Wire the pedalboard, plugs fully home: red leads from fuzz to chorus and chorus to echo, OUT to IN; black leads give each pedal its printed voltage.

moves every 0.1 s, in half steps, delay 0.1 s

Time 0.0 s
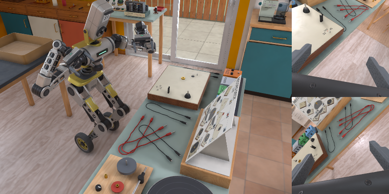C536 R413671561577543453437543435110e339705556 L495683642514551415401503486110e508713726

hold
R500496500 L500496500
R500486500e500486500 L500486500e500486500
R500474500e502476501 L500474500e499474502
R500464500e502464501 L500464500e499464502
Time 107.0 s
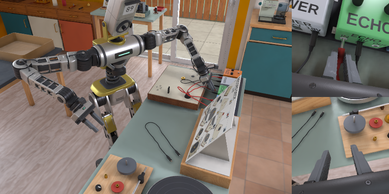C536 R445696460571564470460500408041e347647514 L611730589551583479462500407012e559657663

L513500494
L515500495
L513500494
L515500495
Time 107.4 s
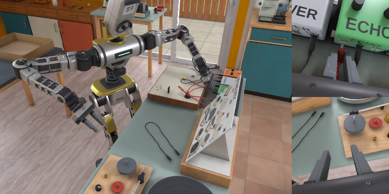C536 R445696460571564470460500408041e347647514 L613730588551584479462500407012e560656661

L517500494
L520500493
L522500491
L520500493
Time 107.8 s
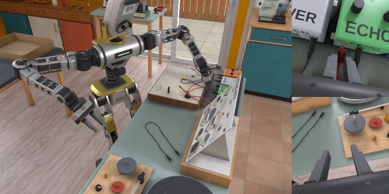C536 R445696460571564469460500408041e347647514 L614730587550584480462500407012e561656660

L517500494
L515500495
hold
hold
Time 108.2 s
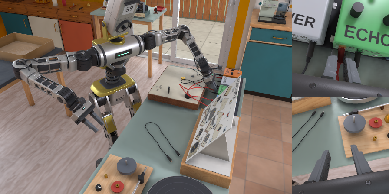C536 R445696460571564469460500408041e347647514 L616730587550584480462500407012e562656659

hold
hold
hold
hold
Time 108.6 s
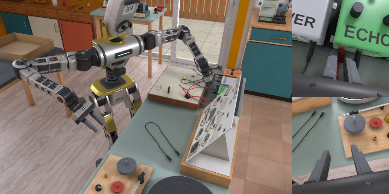C536 R445696460571564469460500408041e347647514 L616730587550584480462500407012e562656659

hold
hold
hold
hold
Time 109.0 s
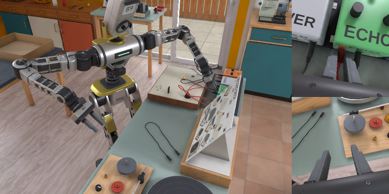C536 R445696460571564469460500408041e347647514 L616730587550584480462500407012e562656659

hold
L507500498
L500500500500500500511
hold
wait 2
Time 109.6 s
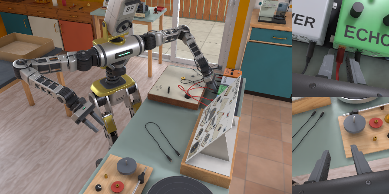C536 R446696460570564469460500408041e347647514 L616730587550584480462500407023e562656659

L497496501
L490478503
L483456500
L472444479500504500503
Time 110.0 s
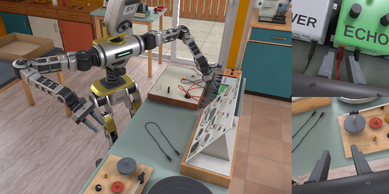C536 R446696460571564470460500408041e347647514 L614726587550584480462500407023e561656661

L460444453500508500505
L454450429500510500500
L452458418500510500500
L445470413500512500500
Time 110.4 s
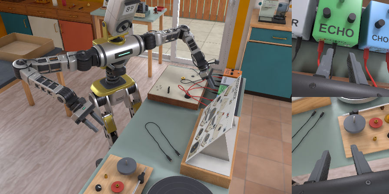C536 R445696460571564469460500408041e347647514 L605714575549584476457500410028e562655659

L439480413500512500500
L435488416500514500500
L433494417500516500500e531478424
L432494419499514502500e528474419
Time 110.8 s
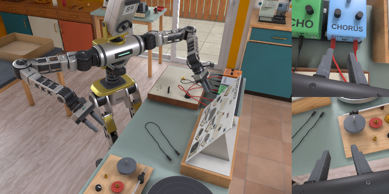C536 R445696460570564469460500408041e347647514 L592710556547584472448500415028e571652645

L432494419499514502500e522476408
L431496416500516500500
L433496417500516500503
L438504415500514500500
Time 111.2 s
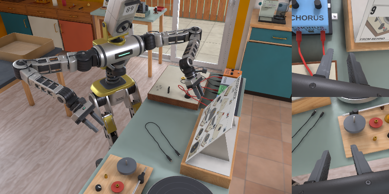C536 R445696460570564469460500408041e347648514 L579709540544584467440500420028e576647625

L444512411500514500500
L449520408499516502500e490500402
L454526408497516501500e485504409
L454526408498516499500e476510405
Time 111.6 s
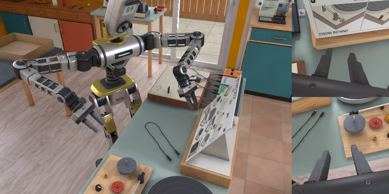C536 R445696460570564469460500408041e347648514 L565712517539584462430500429031e576646602

L454526406500516500504
L456526407500516500500
L456524407498516499500
L455524408498516499500
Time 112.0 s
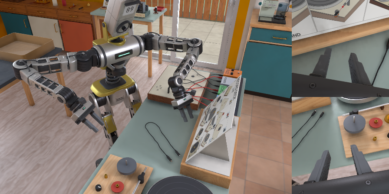C536 R445696460570564469460500408041e347648514 L555718496534584458422500437035e570649582

L456524407500516500503e450520423
L456524407499514502500e442518427
L455526408497514501500
L459528416498514499500
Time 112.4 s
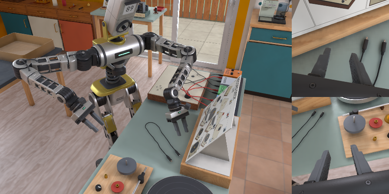C536 R445696460571564469460500408041e347647514 L545724475529584455416500446038e559654564

L465526427498514499500
L476518444498510499500
L486512463498506499500
L494506481
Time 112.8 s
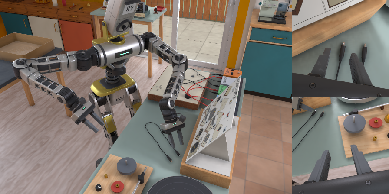C536 R445696460570564469460500408041e347647514 L538729461525584452412500453038e546661553

hold
hold
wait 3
L502500501
hold
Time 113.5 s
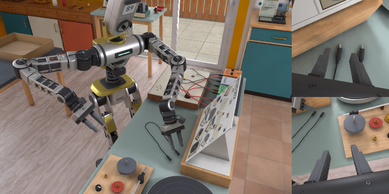C536 R445696460571564470460500408041e347647514 L537729459525584451411500454038e544662552

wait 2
L503512497500500500492
L505526493502500501488
L502532494
L500528496
